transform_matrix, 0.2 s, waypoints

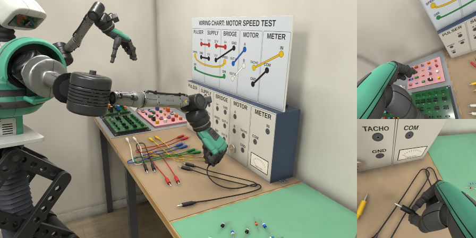R 434 -577 60, 7 32 -95, 33 -90 -28, 0, tips 15 36 125, 16 57 126, 7 45 63, -10 43 56, -22 42 50. L 489 -39 353, 0 0 -100, -100 0 0, 96, tips 15 12 123, 21 -106 124, 4 -106 125, -13 -107 122, -28 -104 102. Base. Camera -292 -1152 510, 67 67 -31, 70 -71 -1
right matrix: 0.940 0.335 0.072 0.434 0.297 -0.901 0.317 -0.577 0.171 -0.276 -0.946 0.060; gripper: 0.000; thumb: 0.015 0.036 0.125; index: 0.016 0.057 0.126; middle: 0.007 0.045 0.063; ring: -0.010 0.043 0.056; little: -0.022 0.042 0.050
left matrix: 0.000 -1.000 0.003 0.489 -1.000 0.000 -0.003 -0.039 0.003 -0.003 -1.000 0.353; gripper: 0.096; thumb: 0.015 0.012 0.123; index: 0.021 -0.106 0.124; middle: 0.004 -0.106 0.125; ring: -0.013 -0.107 0.122; little: -0.028 -0.104 0.102
base: 0.000 0.000 0.000

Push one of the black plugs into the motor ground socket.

right matrix: 0.984 0.055 0.170 0.453 -0.001 -0.950 0.312 -0.573 0.179 -0.307 -0.935 0.061; thumb: 0.017 0.046 0.121; index: 0.017 0.047 0.123; ring: -0.010 0.042 0.056
left matrix: 0.000 -1.000 0.000 0.488 -1.000 0.000 -0.001 -0.039 0.001 0.000 -1.000 0.353
